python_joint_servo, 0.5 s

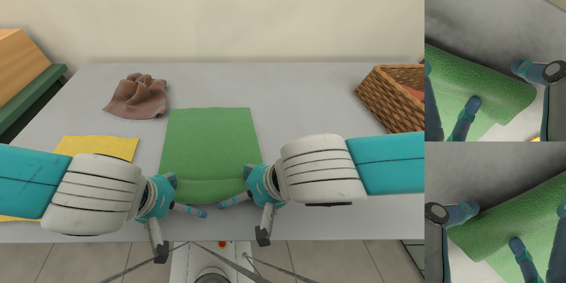R joints 34 31 -85 111 23 -76 69, 267 -101 25, 21 9 -97, 89 39 23, 49, tips 0 -31 123, 91 0 113, 0 31 124, -95 0 110. L joints 36 31 -91 113 21 -78 80, 245 107 24, 22 -6 -97, -92 33 -23, 49, tips 0 31 123, 94 0 111, 0 -32 123, -96 0 108. Torso joints 591. Base. Head 0 54. Camera 148 0 395, 58 0 -81, 0 -100 0
right.servo_j([0.595, 0.542, -1.491, 1.935, 0.394, -1.328, 1.207])
right.gripper.move(0.049)
right.move_thumb(0.000, -0.031, 0.123)
right.move_index(0.091, 0.000, 0.113)
right.move_middle(0.000, 0.031, 0.124)
right.move_ring(-0.095, 0.000, 0.110)
left.servo_j([0.633, 0.540, -1.594, 1.977, 0.365, -1.362, 1.388])
left.gripper.move(0.049)
left.move_thumb(0.000, 0.031, 0.123)
left.move_index(0.094, 0.000, 0.111)
left.move_middle(0.000, -0.032, 0.123)
left.move_ring(-0.096, 0.000, 0.108)
torso.move(0.591)
base.move(0.000, 0.000, 0.000)
head.move(-0.001, 0.950)

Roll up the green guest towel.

right.servo_j([0.585, 0.535, -1.496, 1.909, 0.376, -1.309, 1.205])
right.gripper.move(0.023)
right.move_thumb(0.000, -0.017, 0.120)
right.move_index(0.094, 0.000, 0.111)
right.move_middle(0.000, 0.012, 0.118)
right.move_ring(-0.093, 0.000, 0.110)
left.servo_j([0.617, 0.541, -1.602, 1.961, 0.330, -1.338, 1.391])
left.gripper.move(0.025)
left.move_thumb(0.000, 0.019, 0.119)
left.move_index(0.091, 0.000, 0.112)
left.move_middle(0.000, -0.014, 0.117)
left.move_ring(-0.093, 0.000, 0.111)
